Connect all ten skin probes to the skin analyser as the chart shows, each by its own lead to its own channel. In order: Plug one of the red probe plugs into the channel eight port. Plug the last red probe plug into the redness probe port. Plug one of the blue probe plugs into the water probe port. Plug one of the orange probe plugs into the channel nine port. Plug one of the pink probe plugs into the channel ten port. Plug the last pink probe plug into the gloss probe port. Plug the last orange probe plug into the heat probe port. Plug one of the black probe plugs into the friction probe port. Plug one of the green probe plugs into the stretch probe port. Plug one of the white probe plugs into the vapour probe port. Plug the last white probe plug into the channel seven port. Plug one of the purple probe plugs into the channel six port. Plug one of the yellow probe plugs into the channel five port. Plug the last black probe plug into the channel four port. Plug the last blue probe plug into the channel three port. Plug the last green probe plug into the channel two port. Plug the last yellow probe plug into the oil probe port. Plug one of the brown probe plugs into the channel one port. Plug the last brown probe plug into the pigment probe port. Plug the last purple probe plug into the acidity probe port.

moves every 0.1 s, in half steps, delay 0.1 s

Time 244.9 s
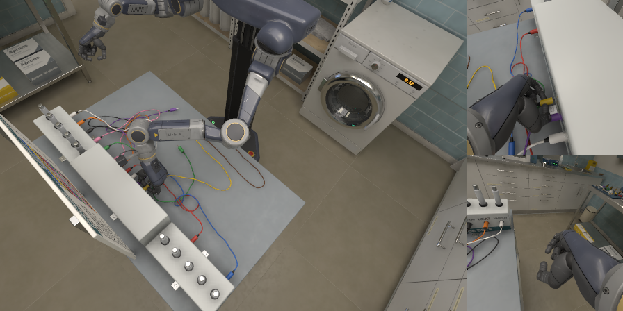C561 R377715472509591459402500479010t517529606i517565608m507543574r490540566l479539560e439704557 L445736340459589480419475553001t516465606i519443607m507455563r490457556l478459551e520686371

L493498486499490503500
L490498485499492503500
L490498485498494501500t505480488i504519487
L493498486500496500500
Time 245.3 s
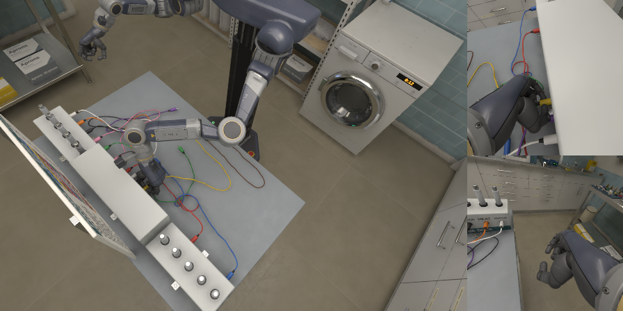C561 R377715472509591459402500479010t517529606i517565608m507543574r490540566l479539560e438703557 L444736338460589478416474548001t514465606i519443607m507455563r490457556l478459551e518685372

hold
hold
L499500494498504501500
L503500496498510501500
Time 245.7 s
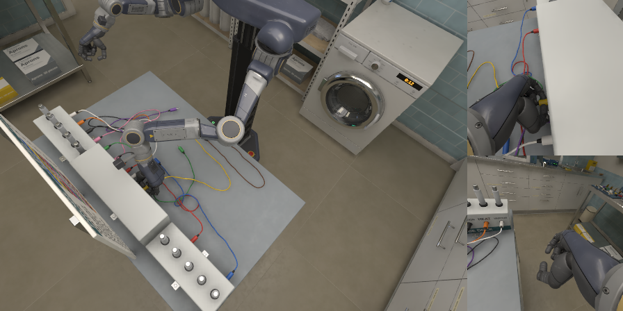C561 R377715472509591459402500479010t517529606i517565608m507543574r490540566l479539560e438703557 L444736338460589478416474548001t513465605i519442608m507455563r490457556l478459551e517685372

L505500502500516500500
L509500504500520500500
L507500505500514500500
L506500504t505481489i504518488
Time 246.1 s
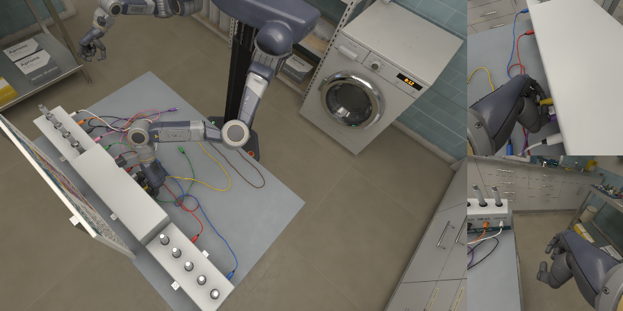C561 R377715472509591459402500479010t517529606i517565608m507543574r490540566l479539560e439704557 L445736338457589483423474558001t515465606i519443608m507455563r490457556l478459551e522686370

Lt504486492i503514491m500499499r500500499l500499499
Lt504487493i503513492
Rt500497500i500503500 Lt502489494i502511494
R501502502500494500500 Lt501496498i501504498m500501501r500500501l500501501
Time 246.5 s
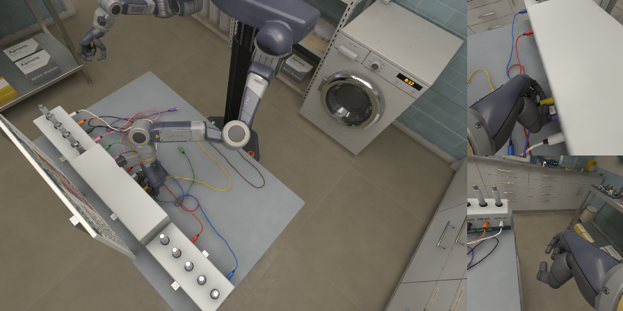C561 R377715472509591459402500479011t517529606i517565608m507543574r490540566l479539560e439704557 L445736339457589483423474558002t516465606i518443608m507454562r490457555l478458550e523686370

R499504503500488500500 Lt500501500i500499500m500501501r500500501
R496510506500480500500 Lt500502500i500498500
R493514508500472500500 Lt500504501i500497500
R491514509498466501500 L503498501t499504501i499496500
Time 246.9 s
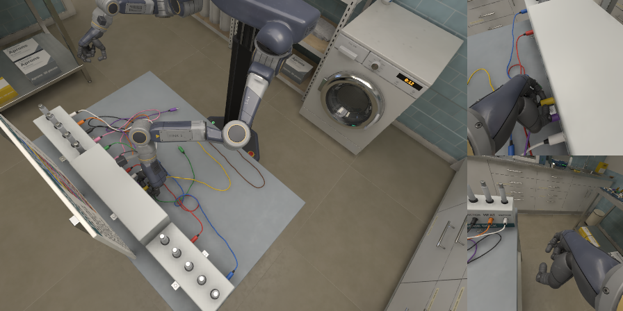C561 R376718473515591461406500465014t517526606i517568608m507543574r490540566l479539560e439703558 L445736339457589483423474558005t516468606i518440608m507455563r490457556l478459551e523686370

R490516507498462501500 L504494500t500505500i499494500m500501505r500501502l501502502
R490516507500464500500 L508486498t501505500i499496500m500502507r500502506l501502505
R493516508500466500500 L515476499500502500500t502501500m500501508r500501504l501501504e512486489
R493516508501464502500 L533468499499510498500t501499500m500500506r500503504
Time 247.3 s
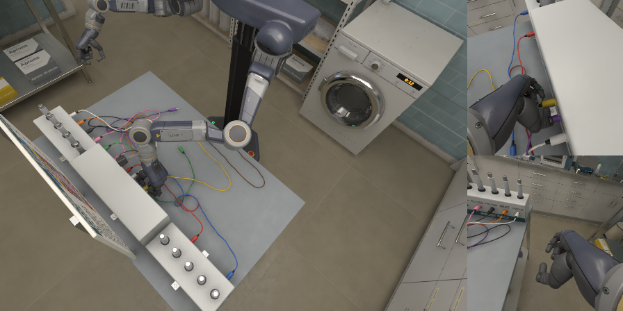C561 R374721475524590465417500444014t517526606i517568608m507543574r490540566l479539560e437702557 L446734339457589483423474558012t516473607i517435608m507457568r490459560l478461554e523686370

R493516508501464502500e473486491 L556464496496518497500m499499504r500502504l500500502
R493516508500464500500e470484489 L577468497496526496500
R493516508500462500500e469486482 L589474498493534495500t500499500l500500502
R492516506500464500500e467488479 L590480497493536495500m500500501r500499502
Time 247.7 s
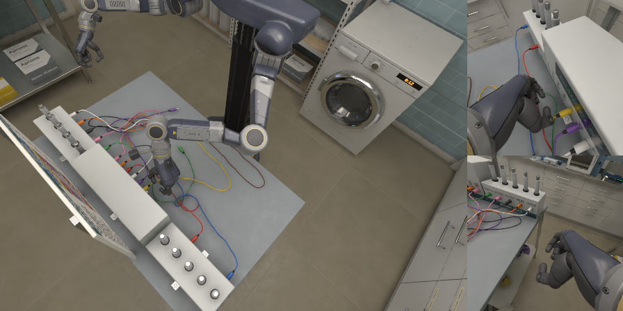C561 R372725477534590474439500421014t517526606i517568608m507543574r490540566l479539560e430699554 L461726338457590488435479573011t517471607i517435608m506456573r490461564l478461557e543684364

R492518506500466500500e467488479 L589484498494534496500l501500502
R492518506500468500500 L591484499494534496500
R494516505499472503500 L593482498492536497500e622492519
R498510505501482502500 L595482497492536497500l500500501e624488531
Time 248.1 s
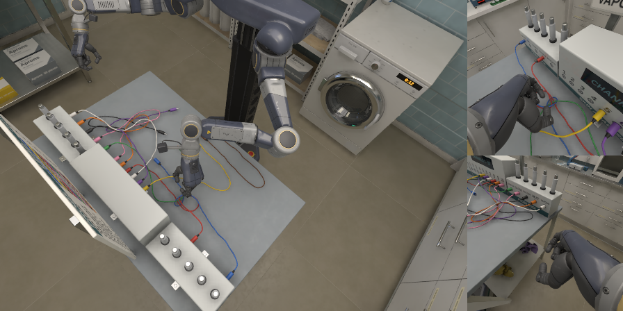C561 R370730478539591483460500408014t517526606i517568608m507543574r490540566l479539560e424697550 L481723338457590494456486589010t517471607i517435608m506457574r490460566l479461559e569683366

R500504504500492500500 L596482499492536497500e621488544
R501502502500498500500 L591482499492536497500e617488555
L589484498493534499500e609488566
L589484498491534500500e605486579
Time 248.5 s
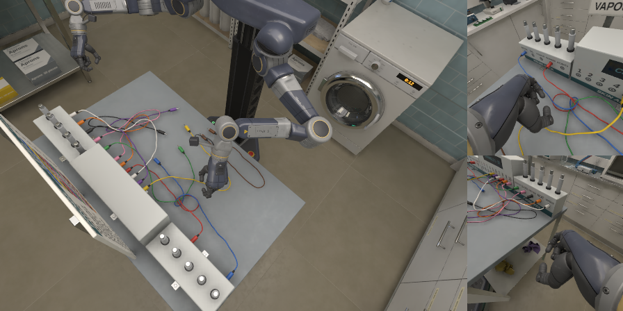C561 R370730479539591484463500407014t517526606i517568608m507543574r490540566l479539560e423697549 L501719338458591500482492598010t517471607i517435608m506457574r490460566l479461560e595681378

L591482499491536500500e600482591
L589482498492534502500e582478591
L580484498494530501500
L560488499494522501500
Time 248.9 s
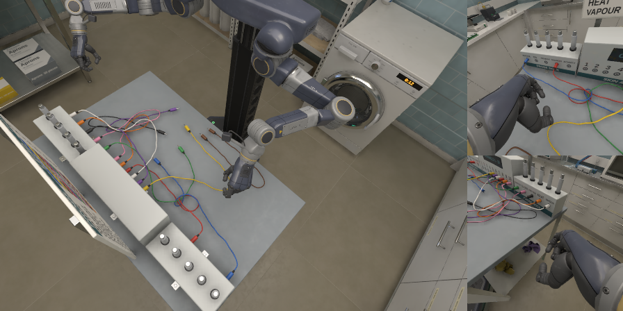C561 R370730479539591484463500407014t517526606i517568608m507543574r490540566l479539560e423697549 L517716337458591504504497600010t517471607i517435608m506457574r490460566l479461560e610678393

L539492498496514500500
L520496499498508501500
hold
hold
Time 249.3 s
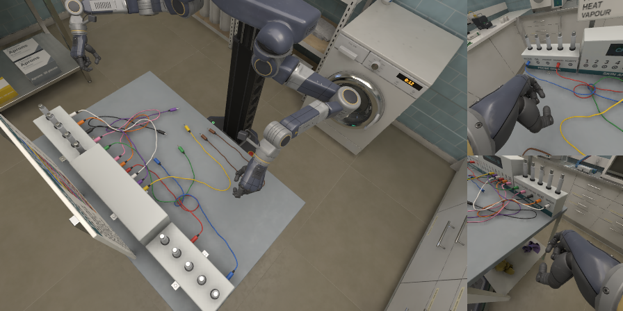C561 R369730479539591484463500407014t517526606i517568608m507543574r490540566l479539560e423697549 L524715337458590506514500599010t517471607i517435608m506457574r490460566l479461560e617676403

hold
B500502500
B500509500
B500519500
B500529500
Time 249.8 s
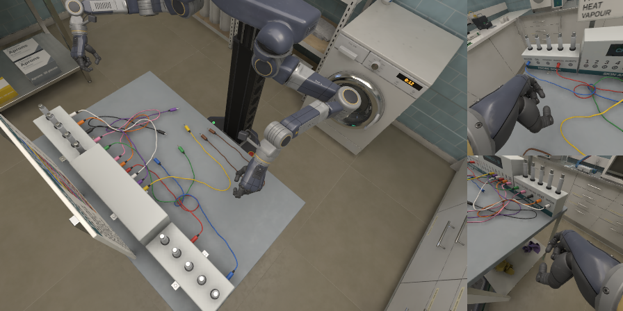C561 R370731478540590484463500407014t517526606i517568608m507543574r490540566l479539560e424697548 L525715337458591505513500599010t517471607i517435608m506457574r490460566l479461560e618676402

B501537500
B501545500
B501553500
B500558500
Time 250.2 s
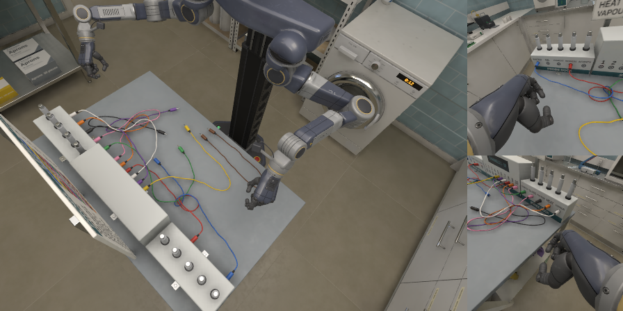C561 R384730465539591484463500407014t517526606i517568608m507543574r490540566l479539560e440697533 L539715323458591506513500599010t517471607i517435608m506457574r490460566l479461560e633676387

B500562500
B501566500
B501568500
B501568500
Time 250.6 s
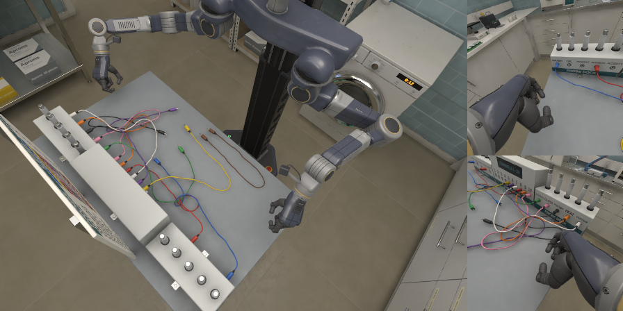C561 R404730446539591484463500407014t517526606i517568608m507543574r490540566l479539560e460697513 L559715304458590506513500599010t517471607i517435608m506457574r490460566l479461560e654676367

B501567500
B501564500
B500560500
B500554500
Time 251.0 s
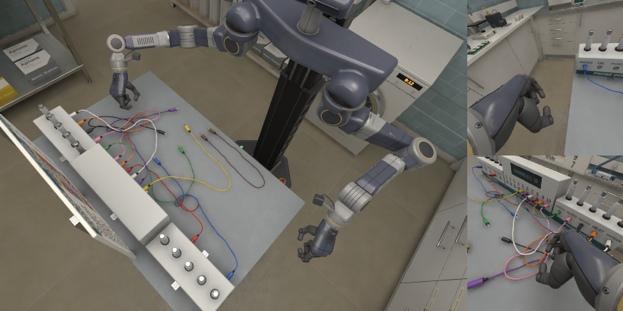C561 R423730428539591484463500407014t517526606i517568608m507543574r490540566l479539560e476697498 L578715286458590506514500599010t517471607i517435608m506457574r490460566l479461560e670676352

B500548500
B501540500
B501532500
B500522500
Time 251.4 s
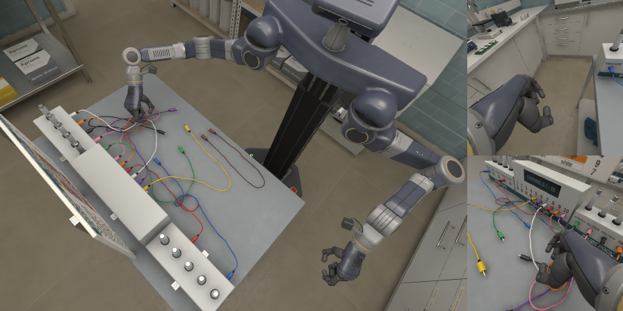C561 R440730412539591484463500407014t517526606i517568608m507543574r490540566l479539560e494697481 L595715270457590506513500599010t517471607i517435608m506457574r490460566l479461560e688676335

B500513500
hold
hold
hold
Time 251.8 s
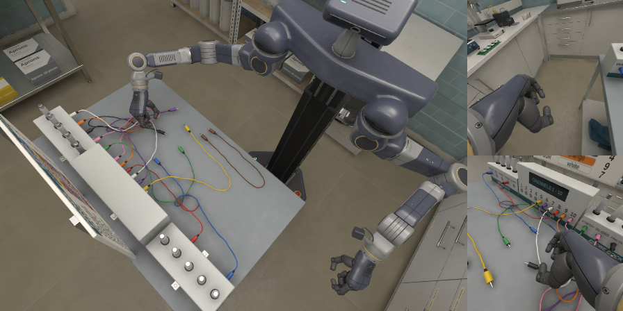C561 R443730409539591484463500407014t517526606i517568608m507543574r490540566l479539560e496697479 L598715267458590506514500599010t517471607i517435608m506457574r490460566l479461560e690676333

hold
hold
R508506498i500499500
R511518499
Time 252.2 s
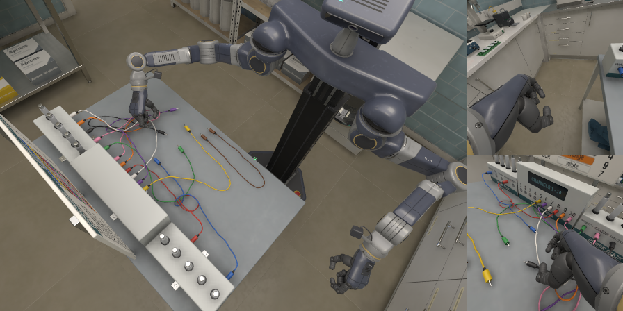C561 R443730409539591484463500407014t517526606i517568608m507543574r490540566l479539560e497697479 L598715267458590506513500599010t517471607i517435608m506457574r490460566l479461560e690676333

R517536498
R522548495
R522550495
R519548497
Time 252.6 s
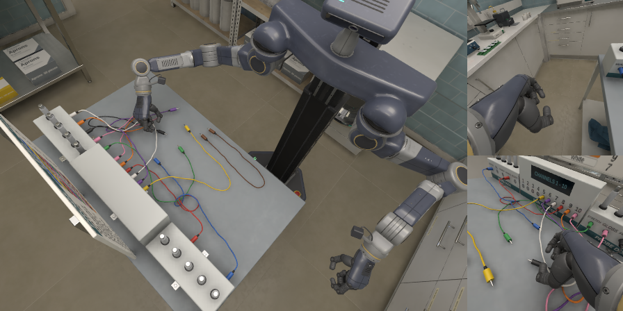C561 R446738408539591484463500407014t517526606i517567608m507543574r490540566l479539560e500701479 L598715267458590506513500599010t517471607i517435608m506457574r490460566l479461560e690676333

R513540498e513514498
R506530499
R501520502
R501512502
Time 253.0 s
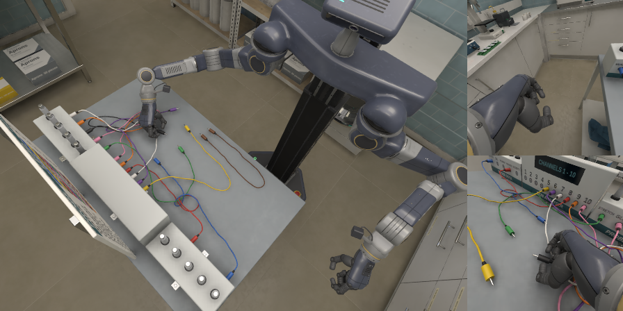C561 R449747407539591484463500407014t517526606i517567608m507543574r490540566l479539560e503705478 L598715267458590506514500599010t517471607i517435608m506457574r490460566l479461560e690675333

hold
hold
hold
Rt500504500i500496500
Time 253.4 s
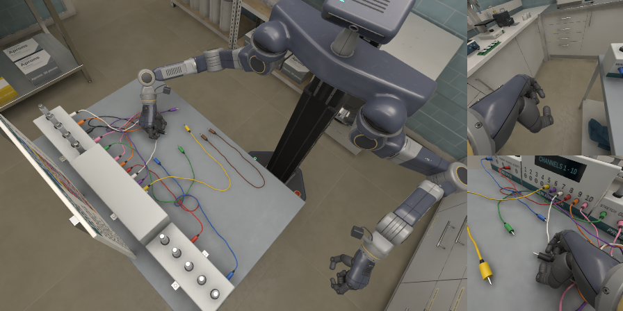C561 R449748407539591484463500407014t517526606i518567608m507543574r490540566l479539560e503706478 L598715267458590506513500599010t517471607i517435608m506457574r490460566l479461560e690676333

Rt500505500i500495500
hold
Rt500503500i501495500
Ri501495500
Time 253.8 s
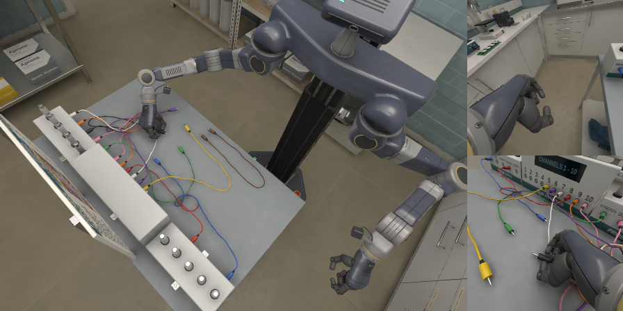C561 R449748407539591484463500407008t517530606i518563608m507543574r490540566l479539560e503706477 L598715267458590506513500599010t517471607i517435608m506457574r490460566l479461560e690676333

Rt500502500i501495500
Rt500502500i500494500
Rt500503500i500494500
Rt500499499i500498498
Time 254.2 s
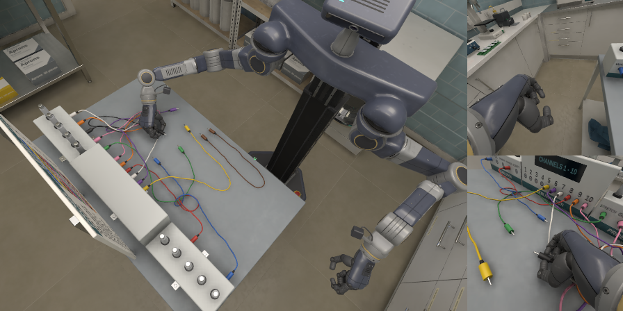C561 R449748407539591484463500407004t517533607i518560609m507543574r490540566l479539560e503706477 L598715267458590506513500599010t517471607i517435608m506457574r490460566l479461560e690676333

Rt501505497i502493496m500500499r500500499l500500499
Rt501510495i502489493m500500497r500500497l501500497
Rt502513494i503486493
Rm500500497r500500497l501501497
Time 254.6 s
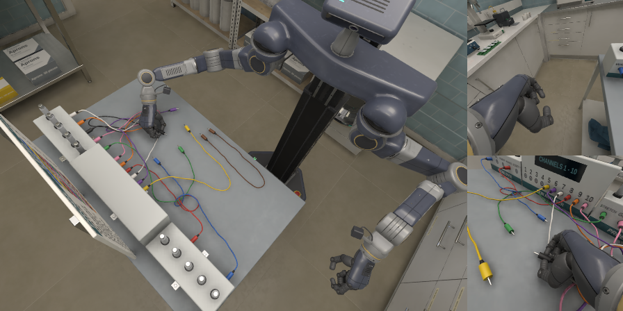C561 R449748407539591484463500407001t518534606i518558608m507543572r490540564l479539558e503706477 L598715267458590506513500599010t517471607i517435608m506457574r490460566l479461560e690676333

R501494502m500500497r500500497l501501497
R503486501500502500500m500500497
R507476496500508500500t501512494m500500497r500500497l500500498
R514470488498514501500m500500497l500500498
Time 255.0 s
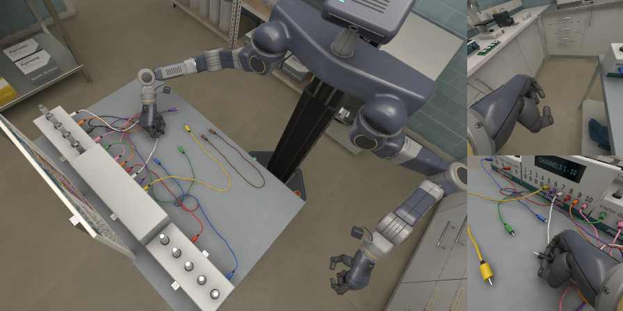C561 R449746407539591484462500408001t518535606i518557608m507543568r491540561l480540555e504705478 L598715267458590506514500599010t517471607i517435608m506457574r490460566l479461560e690676333

R523472479499524503500m500500497r499501497l500500498
R531474473498532501500e541518519
R534474469496536502500i503487492m500501498l500501499
R533476468496536502500
